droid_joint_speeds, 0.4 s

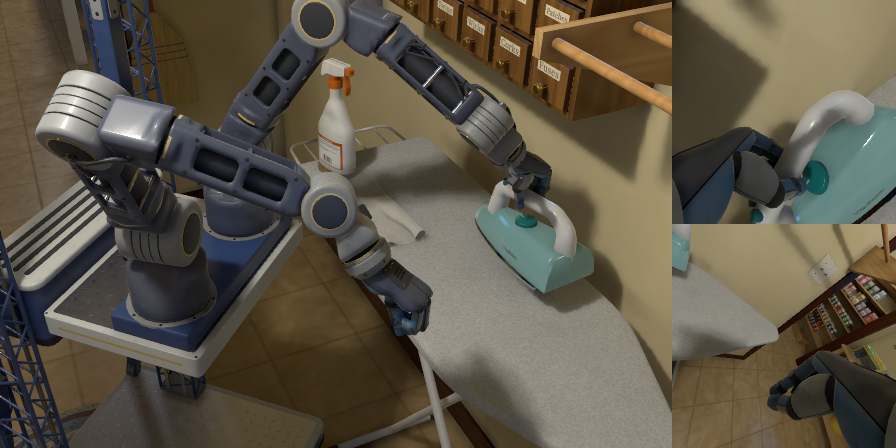R joints 83 32 85 114 126 -33 -149, 675 -240 1099, 0 0 -100, 100 -2 0, 0, tips 11 33 104, 16 41 105, 5 36 60, -8 34 54. L joints 6 27 7 98 -57 40 84, 768 227 1044, -1 9 -100, -70 -71 -5, 18, tips 13 -22 104, 16 -52 105, 4 -53 105, -10 -54 102. Torso joints 538. Camera 889 -1002 1825, -31 76 -57, 93 37 -2

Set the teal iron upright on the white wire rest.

[0.00, 0.00, 0.00, 0.00, 0.00, 0.00, 0.00, 1.00, 0.000, 0.000, 0.000, 0.000, 0.000, 0.000, 0.000, 0.000, 0.000, 0.000, 0.000, 0.000, 0.23, -0.33, -0.18, 0.51, -0.08, -0.30, 0.03, 0.96, -0.003, 0.001, 0.000, 0.000, 0.000, 0.000, 0.000, 0.000, 0.000, 0.000, 0.000, 0.000, 0.000]
